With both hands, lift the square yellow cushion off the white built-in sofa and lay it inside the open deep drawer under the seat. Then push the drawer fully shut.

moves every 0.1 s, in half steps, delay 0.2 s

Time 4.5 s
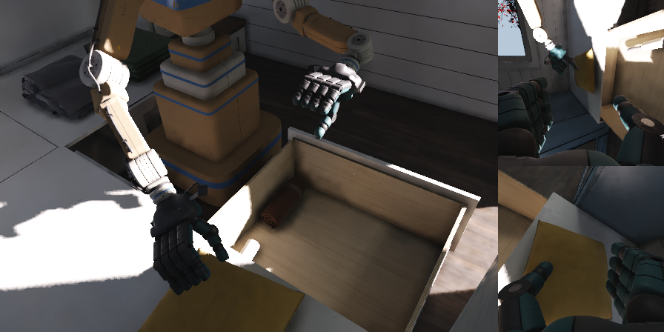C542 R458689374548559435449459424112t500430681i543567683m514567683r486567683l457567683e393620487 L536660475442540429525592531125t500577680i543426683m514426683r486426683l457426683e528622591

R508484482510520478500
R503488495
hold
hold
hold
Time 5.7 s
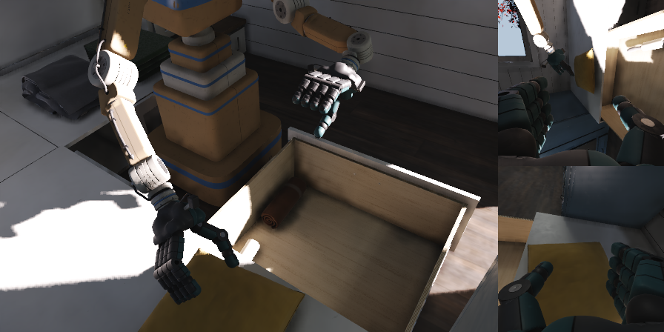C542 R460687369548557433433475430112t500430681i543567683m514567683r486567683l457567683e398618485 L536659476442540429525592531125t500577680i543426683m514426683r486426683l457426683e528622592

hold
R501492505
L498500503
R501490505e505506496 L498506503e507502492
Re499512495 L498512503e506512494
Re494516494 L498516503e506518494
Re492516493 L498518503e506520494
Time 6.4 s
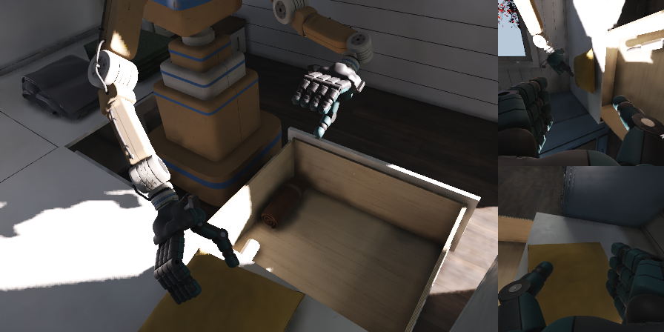C542 R460687369548557433433475430112t500430681i543567683m514567683r486567683l457567683e396620485 L536661476442540429525592531125t500577680i543426683m514426683r486426683l457426683e527625592

Re491518492 L498522503e506526494
R500490504e489520491 L498526503e506532494
R500490504500500500500e487520490 L498530503e506536494
Re485522489 L498532503e506540494
Re486522488 L499536502e506544494
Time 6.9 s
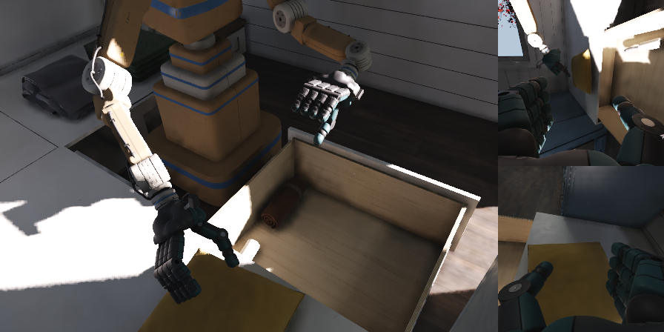C542 R460687369547557433433475431112t500430681i543567683m514567683r486567683l457567683e390624483 L536668476442540429525592532125t500577680i543426683m514426683r486426683l457426683e527634592

Re485522486 L499538502e506546494
Re486520485 L499538502e506546494
Re487518486 L498538503e506546494
Re487516486 L498540503e506546494
Re488514484 L499540502e506546494
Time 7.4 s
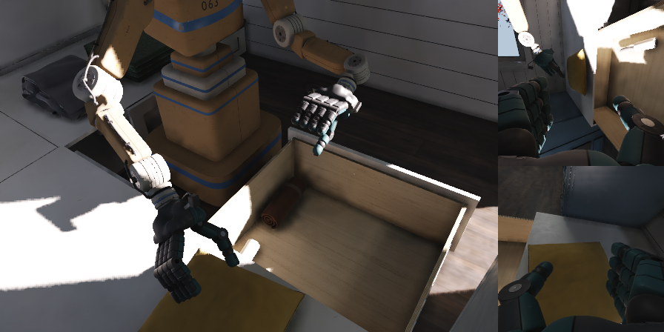C542 R460686369547557433433475431112t500430681i543567683m514567683r486567683l457567683e383628480 L536680476442540429525592531125t500577680i543426683m514426683r486426683l457426683e527649592

R498494503e488512484 L499540502e506548494
R498494503e491510483 L501538503e506548494
Re493508484 L500536504e506548494
Re493506484 L499534502e506546494
R499494502e496502484 L499532502e506546494
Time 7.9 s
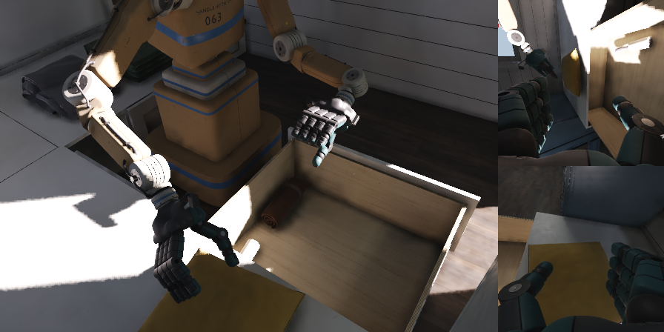C542 R460686369547558433433475431112t500430681i543567683m514567683r486567683l457567683e378628476 L536692476442540429525592532125t500577680i543426683m514426683r486426683l457426683e527663592

R498496503e496500484 L499528502e506546494
Re499498486 L499524502e506540494
R498496503e503500488 L499520502e506532494
Re505504491 L499514502e506522494
Re504508493 L499512502e506516494
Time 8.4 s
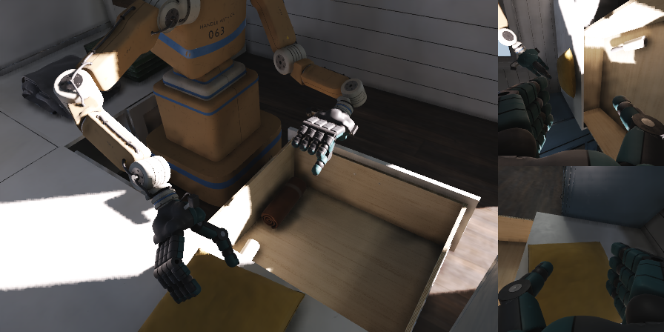C542 R460686369548557433433475430112t500430681i543567683m514567683r486567683l457567683e375624472 L536701476442540429525592532125t500577680i543426683m514426683r486426683l457426683e527675592

L499506502e506510494
R499496506 L499504502e506504494
hold
L499496502
L499496502
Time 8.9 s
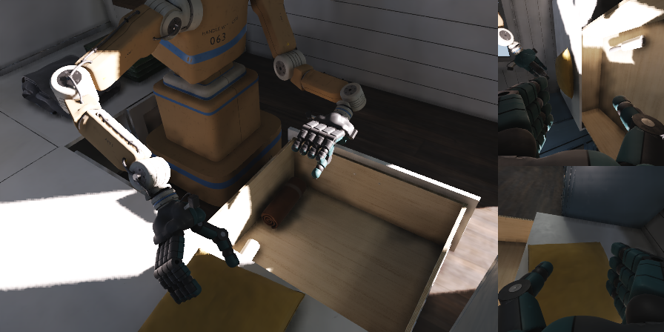C542 R460687369548557433433475430112t500430681i543567683m514567683r486567683l457567683e375621471 L536703476442540429525592531125t500577680i543426683m514426683r486426683l457426683e527679592

hold
hold
R498510487500506500500 L521492480498502499500
R499528469500510500500 L541488457498504499500
R501548454500514500500 L550486446501506498500
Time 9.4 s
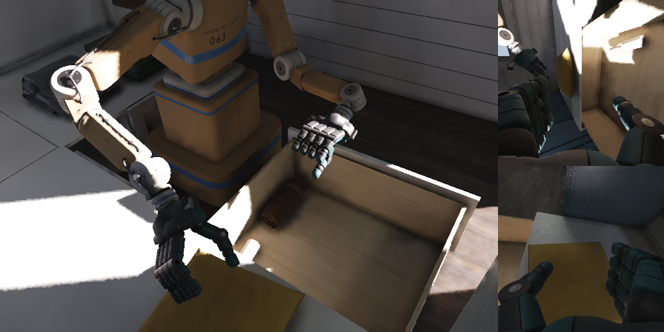C542 R460687367546557432432475431112t500430681i543567683m514567683r486567683l457567683e376624471 L537703474442540429525592531125t500577680i543426683m514426683r486426683l457426683e529677590

R501556450498516499500 L546486453
R502558464498514499500 L529486473
R503554483
R513542501499500502500 L499496502
R529532514499496502500
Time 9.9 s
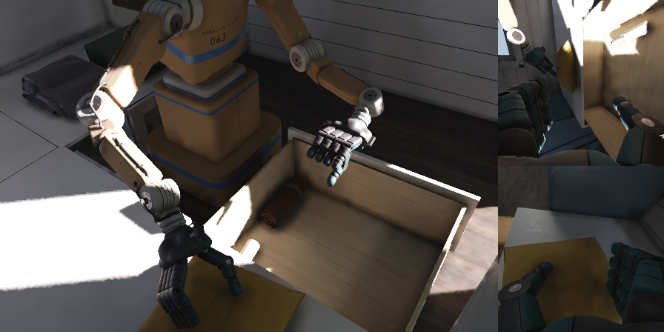C542 R460701357540558429425475439112t500430681i543567683m514567683r486567683l457567683e388645471 L546701464440541431527591530125t500577680i543426683m514426683r486426683l457426683e541663580

R549530526499492502500
R571526537501486503500 L499500502
R588526544502482501500t500491499l500495501
R591524546502482501500t500488499l500493501
R592524549503484499500t500485498l500491501
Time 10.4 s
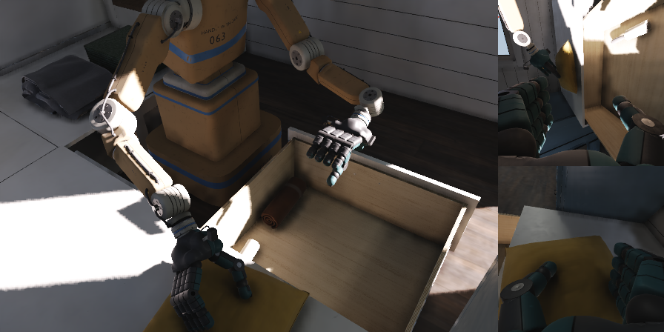C542 R471704361546557431431474432109t500439681i543573683m514573683r486573683l457573683e394651472 L546701464440541431527591530125t500577680i543426683m514426683r486426683l457426683e541663579

R589524549503484499500t500483498l500490501
R583522548504482498500t500481498l500488502 L497494501500502500500
R586524547505482499500t500480498l500487502
R586524547504482500500t500479497l500486502 L499494502
R586524550504482500500t500478497l500486502
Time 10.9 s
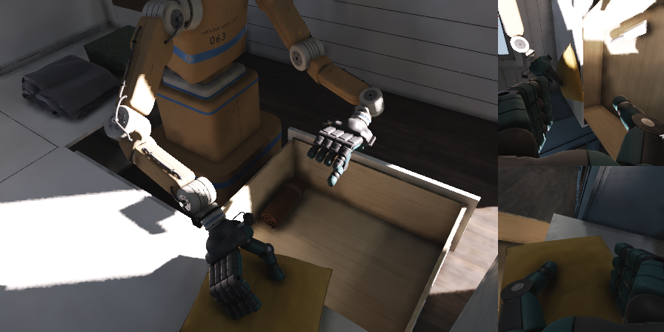C542 R493704371556556440443473422110t500437681i543573683m514573683r486573683l457573683e403657472 L546701464440541431527591531125t500577680i543426683m514426683r486426683l457426683e542662579

R572524544503486499500t500478496l500486501
R557524538504490498500t500479496l500485501
R535524527t500480496
R516524516506498497500l500486501
Rl500486501
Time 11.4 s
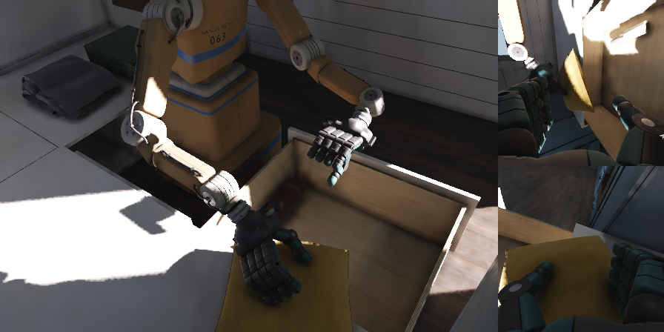C542 R511704379563557447454472416115t500429680i543569683m514569683r486569683l457569683e412661473 L546701464440541431527591530125t500577680i543426683m514426683r486426683l457426683e542662579

Rt500492499l500491502
Rt500504501i500497501m500497501r500497501l500495501
Rt500510502i500496501m500496501r500496501 L501498503
R501522510t500512501i500494501m500494501r500494501l500493501e510514503 L500504504e504504498
Rl500493501e505518499 L498512503e501518498
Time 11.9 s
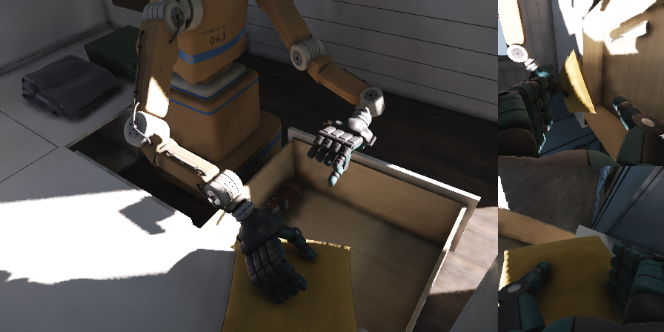C542 R512704379563557447455472415114t500431681i543571683m514570683r486570683l457571683e412661473 L546701464440541431527591530125t500577680i543426683m514426683r486426683l457426683e542662579

R500520507t500506501e502522497 L498522503e501530498
Rt500503501e500524493 L499526502e504536498
Rt500501500l500493500e496528491 L499530502e504544498
Rt500501500i500494500m500494500r500494500l500494500e495528488 L499534502e504550498
Rt500499500e494528487 L499536502e504554498
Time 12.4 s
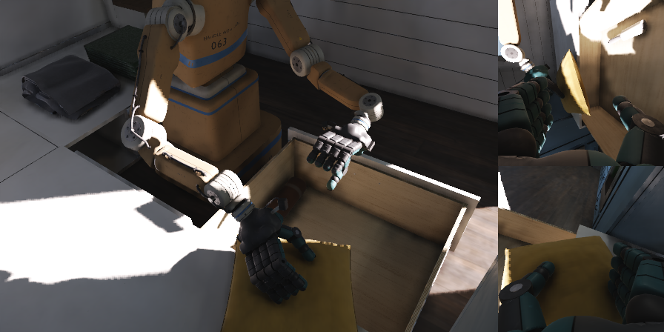C542 R512704379563557448455472415112t500433681i543571683m514571683r486571683l457571683e409664470 L546708465440541431527591531125t500577680i543426683m514426683r486426683l457426683e541672580

Ri500494501m500494501r500494501l500494501e492526486 L499536502e503556499
Ri500494501m500494501r500494501l500494501e493524484 L499534502e504554498
Rt500498500e494522487 L499532502e504550498
R499520506e495522488 L499528502e504544498
Re498522492 L499524502e504538498
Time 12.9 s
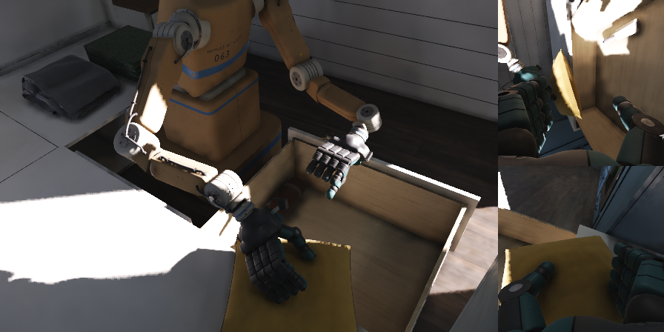C542 R512704380563557448455472415113t500433681i543572683m514572683r486572683l457572683e404666465 L546719465440541431527591531125t500577680i543426683m514426683r486426683l457426683e541687580

R500522504m500494501r500494501e501522494 L500516500e505530496
Ri500494501e505522499 L500510500e505520496
R500522507t500498500 Le505508496
L502496501
hold
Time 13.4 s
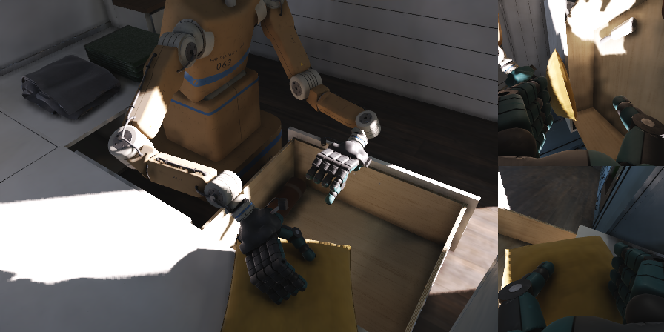C542 R512704380563557448455472415114t500433680i543572683m514572683r486572683l457572683e402665461 L546723464440541431527591530125t500577680i543426683m514426683r486426683l457426683e541695580

L499498502
hold
hold
R500496504504500498500t500496500i500496501m500496501r500496501l500496501 L502498492i500499500m500499500r500499500l500499500
R500470504502500501500t500488501i500503502m500503502r500503502l500503502 L503498483
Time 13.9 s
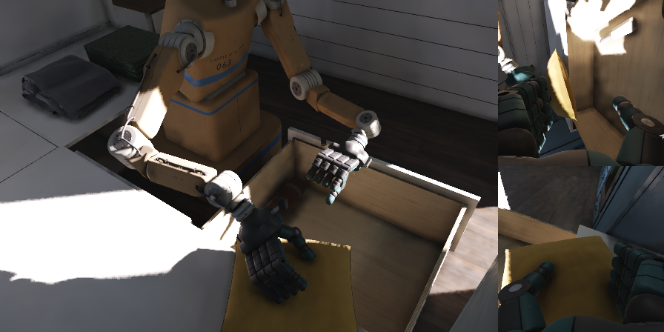C542 R512704380563557448455472415114t500433680i543572683m514572683r486572683l457572683e402665461 L546723464440541431527591530125t500577680i543426683m514426683r486426683l457426683e542695580

R498456515493500508500t500482500i500512501m500512501r500512501l500512501 L503496488500502500500
R495446529485500517500t500481500i500514500m500514500r500514500l500514500
R488454544480500526500t500486499i500511499m500511499r500511499l500511499
R487466555480498530500 L497498505
R485478565480498530500
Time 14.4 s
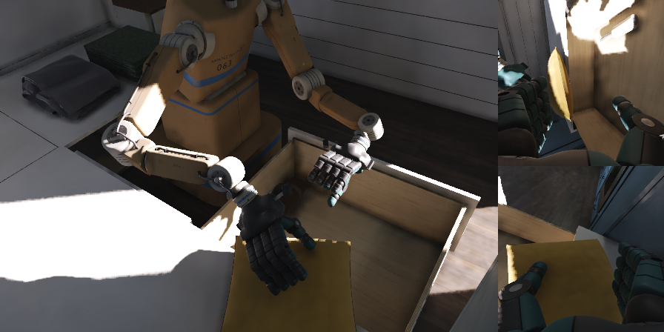C542 R511695385556560443459460418145t500414681i543584684m514584684r486584684l457584684e399657459 L547723462439541432527591530126t500577680i543426683m514426683r486426683l457426683e543693578

R483484573480500530500
R482494582479500532500
R482504587479500532500 L499498502
R481522581482500531500
R481538572482500531500
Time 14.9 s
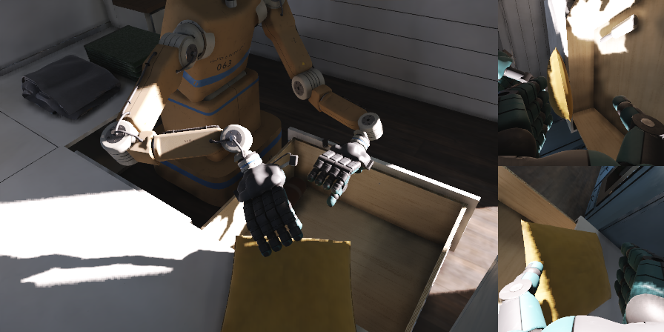C542 R507693404540561431475435428151t500410680i543586683m514586683r486586683l457586683e400664462 L547723462439541432527591530126t500577680i543426683m514426683r486426683l457426683e543693578

R480556558479500532500
R481570545479500532500
R479586527481500533500
R480596514481502533500
R484588504482502527500
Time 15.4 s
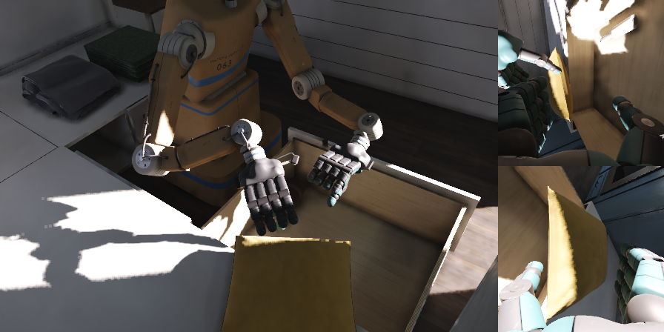C542 R502708417524556421496419442151t500410680i543586683m514586683r486586683l457586683e410699485 L547723462439541432527591530126t500577680i543426683m514426683r486426683l457426683e543693578

R488566500486500520500
R493536500
R497512501498500503500
hold
hold
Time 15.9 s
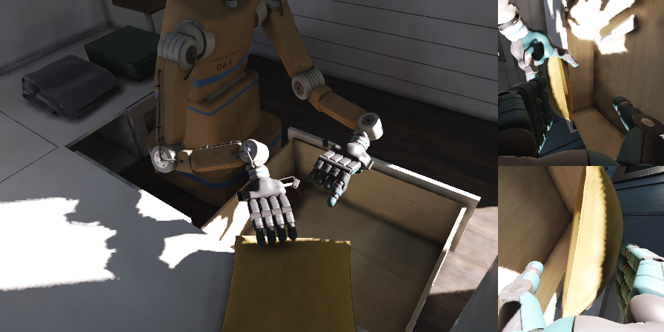C542 R499723417515551415509414450151t500410680i543586683m514586683r486586683l457586683e415710503 L547723462439541432527591530126t500577680i543426683m514426683r486426683l457426683e543693578

hold
hold
R499494502
R497492501 L497498501
hold
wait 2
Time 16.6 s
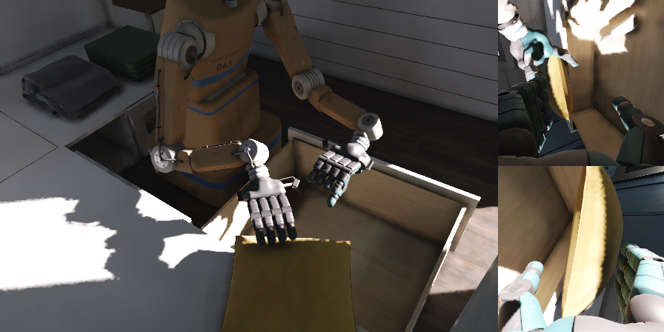C542 R499723417515551415509414450151t500410680i543586683m514586683r486586683l457586683e414710502 L547724462439541432527591530126t500577680i543426683m514426683r486426683l457426683e543692578

R503496483500502500500t500506500i500494500m500494500r500494500l500494500
R508494463500504500500t500512500i500488500m500488500r500488500l500488500
R511492449500504500500t500512500i500488500m500488500r500488500l500488500
R513492443t500512500i500488500m500488500r500488500l500488500
R510492443500502500500t500511500i500488500m500488500r500488500l500488500
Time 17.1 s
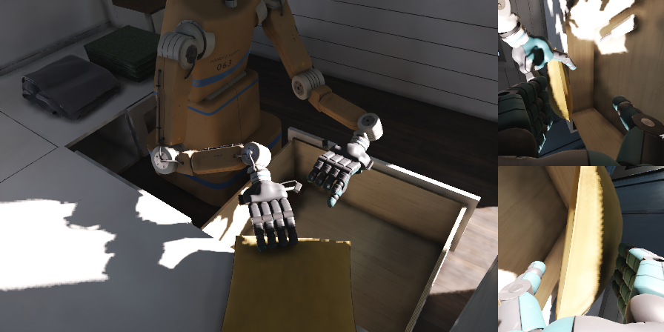C542 R500723410513551415508414449132t500419681i543576684m514576684r486576684l457576684e417707496 L547724462439541432527591530126t500577680i543426683m514426683r486426683l457426683e543693578

R507494448t500511500i500488500m500488500r500488500l500488500
R505496459t500511500i500488500m500488500r500488500l500488500
R503498467t500503500i500499500m500499500r500499500l500499500
R501498482t500512501i500495500m500495500r500495500l500495500
R500498493t500524501i500491501m500491501r500491501l500491501
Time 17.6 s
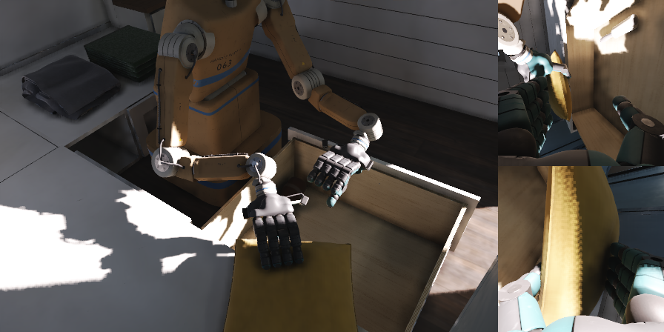C542 R502722398513551415507414449112t500427680i543564683m514564683r486564683l457564683e419702487 L547724462439541432527591530126t500577680i543426683m514426683r486426683l457426683e543693578

Rt500533500i500486501m500486501r500486501l500486501
Rt500531499i500486500m500486500r500486500l500486500
Rt500529499i500486500m500486500r500486500l500486500
Rt500528498i500485500m500485500r500485500l500485500
Rt500528498i500485500r500485500
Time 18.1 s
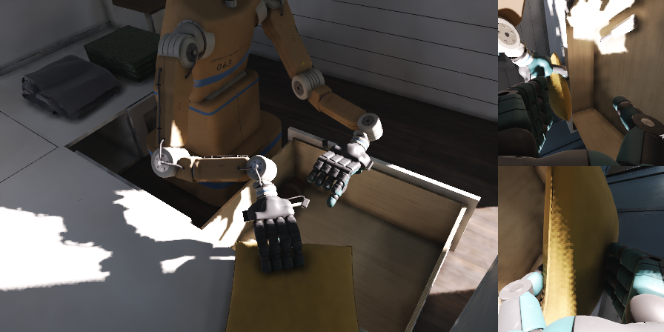C542 R502722397513551415507414450098t500437680i543561684m514561684r486561684l457561684e419702486 L547724462439541432527591530126t500577680i543426683m514426683r486426683l457426683e543692578

Ri500485499m500485499r500485499l500485499
Rt500527498i500485499m500485499r500485499l500485499
Rt500526498
Rt500524499
Rt500522499i500488500m500488500r500488500l500488500 L499496502
R499500506t500523499i500487500m500487500r500487500l500487500 Lt500497500i500504500m500504500r500504500l500504500
R496500523t500528497i500485499m500485499r500485499l500485499 Li500502500m500502500r500502500l500502500
R491500543 Lt500487502i500506501m500506501r500506501l500506501
R488498565t500529497 Lt500496500i500503500m500503500r500503500l500503500
R487496578i500484499m500484499r500484499l500484499 Lt500491501i500505501m500505501r500505501l500505501
R486496584t500529497 Lt500501499i500501500m500501500r500501500l500501500
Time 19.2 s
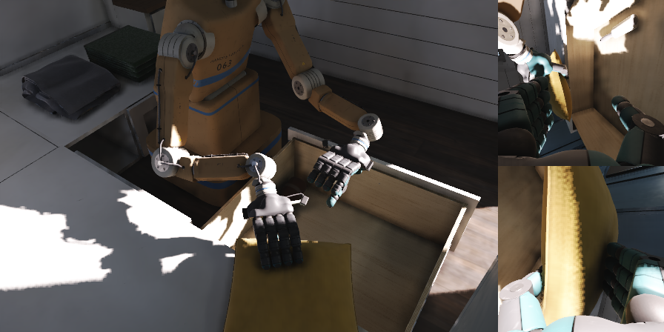C542 R501722402513550415506414450094t500439680i543558683m514558683r486558683l457558683e418705491 L547724462439541432527591530116t500572681i543430684m514430684r486430684l457430684e543692577

R486496584
R487496583i500484499m500484499r500484499l500484499
R487496583
R487494583
R486494580t500529497
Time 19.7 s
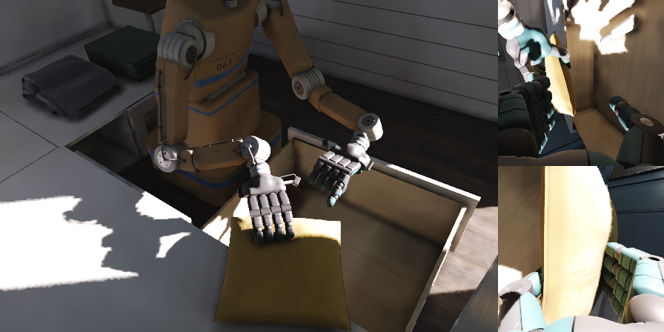C542 R498721425513551415507414450091t500440680i543557683m514556683r486557683l457556683e417714512 L547724462439541432527591530114t500571680i543432684m514432684r486432684l457432684e543692577

R489494567
R491496551i500485499m500485499r500485499l500485499
R496496528
R498496511t500530497
hold
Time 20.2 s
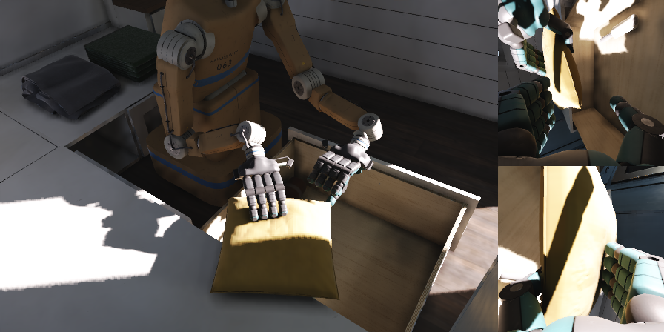C542 R495721441513551415508414450090t500440680i543555683m514555683r486555683l457555683e420718534 L547724462439541432527591530114t500572680i543431684m514431684r486431684l457431684e543692577

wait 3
R501496503
L500494504
hold
hold
R500496504
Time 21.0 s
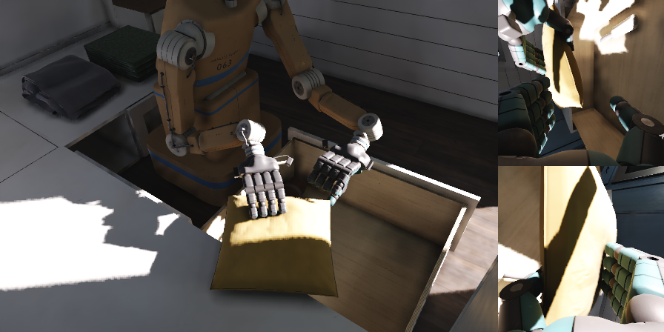C542 R495721441513551415508414450090t500440680i543555683m514555683r486555683l457555683e421718535 L547724462439541432527591530114t500572680i543431684m514431684r486431684l457431684e543693578

hold
L493496492499498502500t500494500i500505500m500505500r500505500l500505500
L481496473496494502500t500488500i500510500m500510500r500510500l500510500
L468496451494490503500t500487500i500511500m500511500r500511500l500511500
L458496436493486505500t500487500i500511500m500511500r500511500l500511500
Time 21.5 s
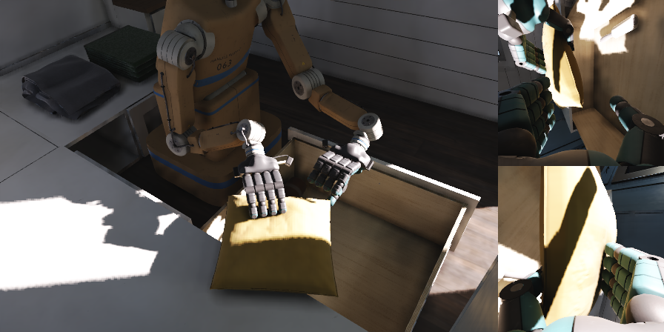C542 R495721441513551415508414450090t500440680i543555683m514555683r486555683l457555683e421718535 L546724460439540431526592530110t500570680i543434684m514434684r486434684l457434684e542692576

L457496435493486505500t500488500i500511500m500511500r500511500l500511500
L458494441t500488500i500512500m500512500r500512500l500512500
L465494452497496501500t500488500i500512500m500512500r500512500l500512500
L470494464t500488500i500512500m500512500r500512500l500512500
L474498478t500488500i500512500m500512500r500512500l500512500
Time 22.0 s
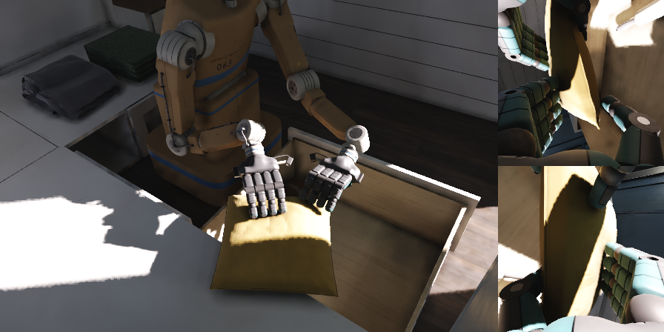C542 R495721441512551415508414450089t500440680i543555683m514555683r486555683l457555683e421718535 L536723443444533424520594527073t500552680i543453684m514453684r486453684l457453684e537686567

R505494503i500486499m500486499r500486499l500486499 L481498489t500501500i500512500m500499500r500512500l500512500
R507494504504498498500 Lt500501500i500513500r500513500l500513500
Ri500486499m500486499r500486499l500486499 Li500513500r500513500l500513500
Rr500486499 Lt500500499i500513499r500513499l500513499
Ri500486499m500486499l500486499 Lt500488499i500504499m500504499r500504499l500504499
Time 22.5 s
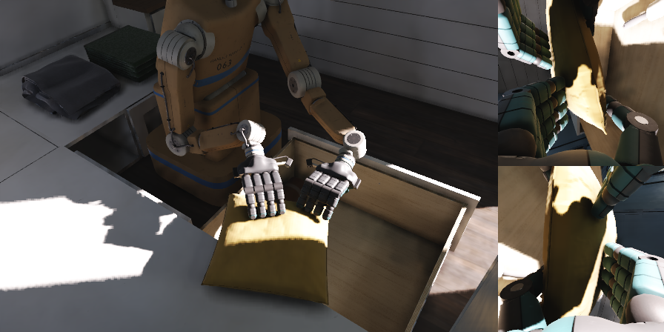C542 R494721441511551415508414450088t500441680i543554683m514554683r486554683l457554683e421718535 L534723440444533424519595526067t500554681i543461684m514461684r486461684l457461684e537683565

Rt500530496 Lt500476497i500508498m500508498r500508498l500508498
Rr500486499 Lt500467494i500511497m500511497r500511497l500511497
Lt500469494i500512497m500512497r500512497l500512497
L488500500t500472494i500513497m500513497r500513497l500513497
Lt500475494i500514497m500514497r500514497l500514497
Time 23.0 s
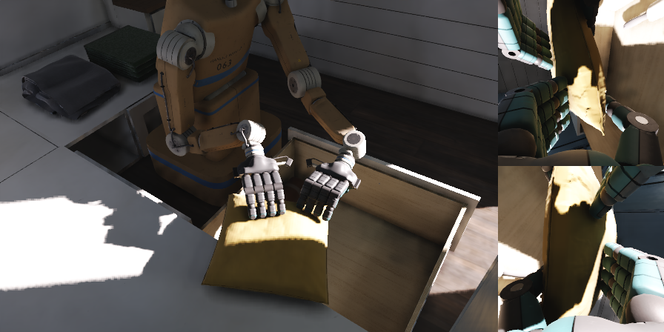C542 R494721441511551415508414450087t500441680i543553684m514553684r486553684l457553684e421718535 L534723440444533424519595527053t500544679i543466683m514465683r486466683l457466683e537683564

hold
Lt500477494i500514497m500514497r500513497l500513497
Lr500513497l500513497
hold
Lt500477494i500512497m500512497r500512497l500512497
Lm500512497
Li500512497r500512497l500512497
Lm500512497
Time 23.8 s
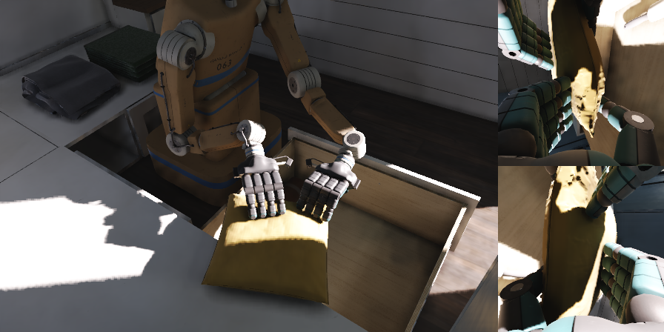C542 R494721441511551415509414450087t500441680i543553684m514553684r486553684l457553684e421718535 L533723440444533424519595527040t500538678i543472683m514472683r486472683l457472683e537683564

hold
Lt500478494i500512497m500512497r500512497l500512497
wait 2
R509472505 L495480501t500477494
R510450506 L497456501
R517428507 L502434504m500512497
R525416508i500487499m500487499l500487499 L510424506i500512497r500512497l500512497
R541416510499498497500i500486499m500486499r500486499l500486499 L525422512499498497500
R553422512499496497500 L539428516
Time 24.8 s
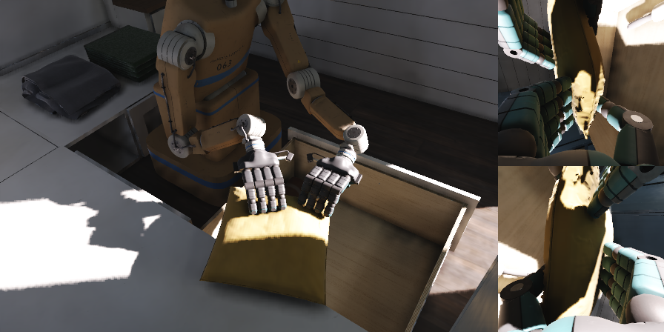C542 R496712442512552415508415448085t500441680i543552684m514552684r486552684l457552684e427719530 L535713440444533424519594528039t500537678i543473683m514473683r486473683l457473683e537685566

R563432516t500530496 L551438520499498497500
R566438518498496499500 L553444519t500477494
R562448517t500531496 L548454521498498496500
R549458515498496499500 L537462517
R529472510 L517478510
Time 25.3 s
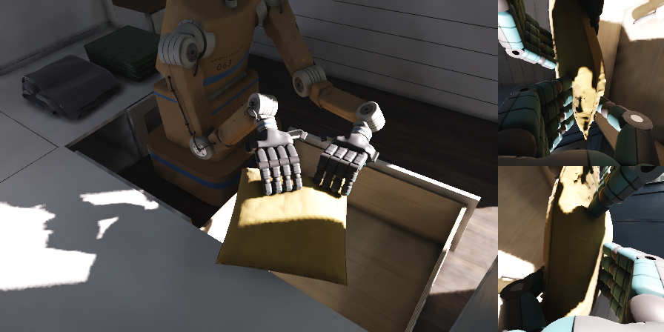C542 R509697445513553416509415448084t500441680i543551684m514551684r486551684l457551684e450717530 L548697444446534423518594529038t500537678i543473683m514473683r486474683l457474683e545682568

hold
hold
hold
R518498506498490499500 L501504514502492497500
R529508510500480500500 L511514529505484496500
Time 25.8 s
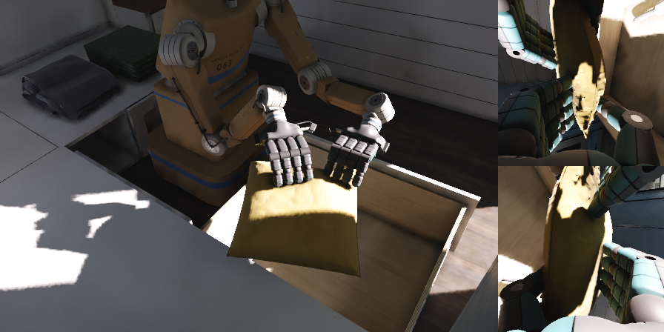C542 R514693446514553416509415448084t500441680i543551684m514551684r486551684l457551684e455716531 L553694445447534423518594528038t500537678i543474683m514473683r486474683l457474683e547681569

R539516513503472502500 L516524544506478494500
R546518513504466500500 L517526549507474495500
R549522515506464501500 L521528552508472493500
R551522516506462501500 L521530552510472494500
R551522516506462501500 L521530551510472494500i500511497
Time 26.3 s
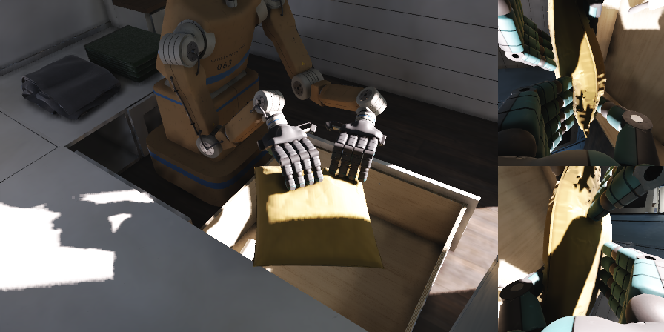C542 R524701449533557425525418449084t500441680i543551684m514551684r486551684l457551684e448717527 L561701458467542415513591540037t500537678i543474683m514474683r486474683l457474683e541695580

R551522516506462501500 L519530550511472493500m500511497
R551526516506462501500 L520536549511472493500r500511497l500511497
R548536514506464501500r500487498 L520546546511472493500
R537560508506470501500 L511572532514478492500
R522582501506476501500m500487498 L503594518516486493500
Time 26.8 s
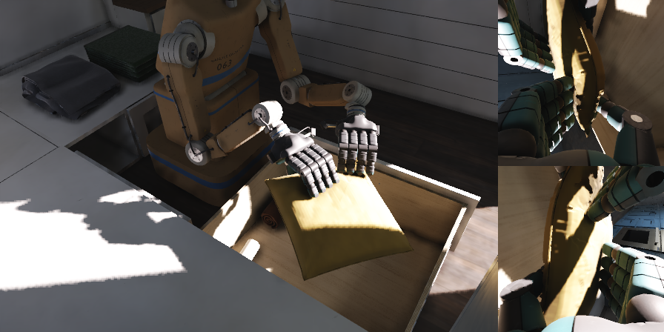C542 R534710451550562440540422453084t500441680i543551684m514551684r486551684l457551684e439716517 L568709470488550414504587550037t500538679i543474683m514474683r486474683l457474683e530706590

R509596496505484503500 L494608503516494493500
R500596493505490503500 L487608495513498494500
R496592491505492503500 L483604490513500494500
R494592487502494504500 L480602486513502494500
R491588483502494504500i500487498l500487498 L479596481514502492500
